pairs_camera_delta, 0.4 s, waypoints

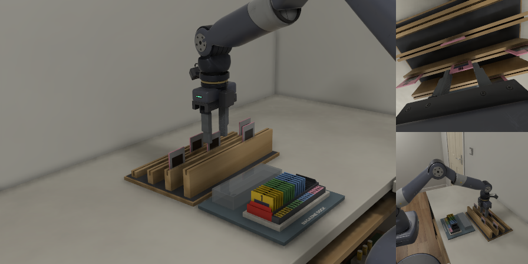R 42 6 1077, 3 94 33, 65 -28 71, 50. Base. Camera 458, -3 -94 -33

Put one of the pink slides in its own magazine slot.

position x=+0 y=-8 z=-3 rotation rx=-0.5 ry=+0.1 rz=-0.3 grip=-5 | base forward=-1 left=+0 turn_left=+0.0
